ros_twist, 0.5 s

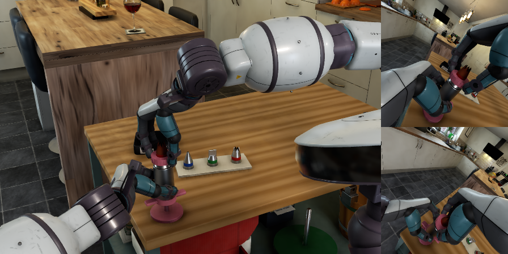R 696 105 168, 0 -2 -100, 93 37 0, 43, tips 21 23 153, 30 86 155, 6 85 154. L 695 107 85, 22 -86 -46, -97 -26 0, 39, tips 21 -26 153, 30 -85 155, 6 -85 154. Camera -120 368 647, 83 -34 -44, -39 -92 -3

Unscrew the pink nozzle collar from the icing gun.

right_twist: {linear: {x: -0.001, y: -0.001, z: 0.002}, angular: {x: 0.00, y: -0.01, z: 0.88}}
right_gripper: {position: 0.045}
right_thumb: {thumb_x: -0.001, thumb_y: -0.029, thumb_z: 0.004}
right_index: {index_x: 0.002, index_y: 0.022, index_z: 0.006}
right_middle: {middle_x: -0.001, middle_y: 0.009, middle_z: 0.002}
left_twist: {linear: {x: 0.000, y: 0.000, z: 0.000}, angular: {x: 0.00, y: 0.00, z: 0.00}}
left_gripper: {position: 0.024}
left_thumb: {thumb_x: 0.000, thumb_y: 0.000, thumb_z: 0.000}
left_index: {index_x: 0.000, index_y: 0.000, index_z: 0.000}
left_middle: {middle_x: 0.000, middle_y: 0.000, middle_z: 0.000}
